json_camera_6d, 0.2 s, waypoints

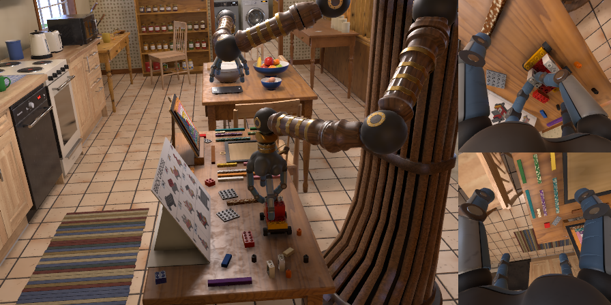R 4 -396 2262, 4 92 39, -83 25 -50, 195, tips 0 -110 179, 109 0 179, 0 109 179, -109 0 179. L 130 157 1509, 4 92 39, 100 -5 3, 10, tips 0 14 178, 115 0 177, 0 -15 178, -115 0 177. Base. Camera 1598, -4 -92 -39
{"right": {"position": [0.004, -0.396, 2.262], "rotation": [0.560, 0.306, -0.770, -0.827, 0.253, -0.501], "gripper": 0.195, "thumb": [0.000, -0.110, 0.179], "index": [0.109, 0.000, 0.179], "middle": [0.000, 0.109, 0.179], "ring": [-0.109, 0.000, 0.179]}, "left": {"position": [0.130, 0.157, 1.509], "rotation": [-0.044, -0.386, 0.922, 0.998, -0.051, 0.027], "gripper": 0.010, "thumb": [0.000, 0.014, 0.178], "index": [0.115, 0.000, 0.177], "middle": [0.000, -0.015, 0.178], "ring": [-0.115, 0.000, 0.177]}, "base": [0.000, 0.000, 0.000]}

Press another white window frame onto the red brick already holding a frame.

{"right": {"position": [0.004, -0.396, 2.262], "rotation": [0.560, 0.306, -0.770, -0.827, 0.253, -0.501], "gripper": 0.195, "thumb": [0.000, -0.110, 0.179], "index": [0.109, 0.000, 0.179], "middle": [0.000, 0.109, 0.179], "ring": [-0.109, 0.000, 0.179]}, "left": {"position": [0.130, 0.159, 1.510], "rotation": [-0.044, -0.386, 0.922, 0.998, -0.051, 0.027], "gripper": 0.000, "thumb": [0.000, 0.002, 0.170], "index": [0.115, 0.000, 0.177], "middle": [0.000, 0.002, 0.168], "ring": [-0.115, 0.000, 0.177]}, "base": [0.000, 0.000, 0.000]}
